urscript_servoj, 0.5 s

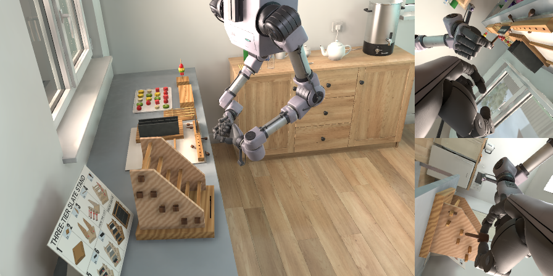R joints -45 8 91 134 -57 143, 171 -110 157, 97 12 -20, -7 97 23, 3, tips 15 33 108, 22 58 110, 5 44 66, -12 42 59, -27 39 53. L joints -32 -2 101 98 -79 147, 227 -2 228, 76 -62 19, 61 78 9, 11, tips 15 -28 108, 22 -65 110, 5 -43 74, -11 -40 66, -27 -38 59. Torso joints 678. Base. Camera 876 1381 1083, -35 -79 -50, -90 44 -6
servoj([-0.7771, 0.1383, 1.5931, 2.3352, -0.9878, 2.5044]) # right
rq_move(246) # right
set_thumb([0.015, 0.033, 0.108]) # right
set_index([0.022, 0.058, 0.110]) # right
set_middle([0.005, 0.044, 0.066]) # right
set_ring([-0.012, 0.042, 0.059]) # right
set_little([-0.027, 0.039, 0.053]) # right
servoj([-0.5582, -0.0351, 1.7653, 1.7122, -1.3855, 2.5630]) # left
rq_move(227) # left
set_thumb([0.015, -0.028, 0.108]) # left
set_index([0.022, -0.065, 0.110]) # left
set_middle([0.005, -0.043, 0.074]) # left
set_ring([-0.011, -0.040, 0.066]) # left
set_little([-0.027, -0.038, 0.059]) # left
set_torso([0.678])
set_base([0.000, 0.000, 0.0000])

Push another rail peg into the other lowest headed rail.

servoj([-0.7751, 0.1405, 1.5920, 2.3374, -0.9876, 2.5044]) # right
rq_move(254) # right
set_thumb([0.015, 0.035, 0.107]) # right
set_index([0.022, 0.055, 0.109]) # right
set_middle([0.005, 0.043, 0.068]) # right
set_ring([-0.012, 0.041, 0.060]) # right
set_little([-0.027, 0.040, 0.053]) # right
servoj([-0.5565, -0.0374, 1.7643, 1.7106, -1.3859, 2.5633]) # left
set_thumb([0.015, -0.028, 0.109]) # left
set_base([0.014, -0.011, 0.0823])
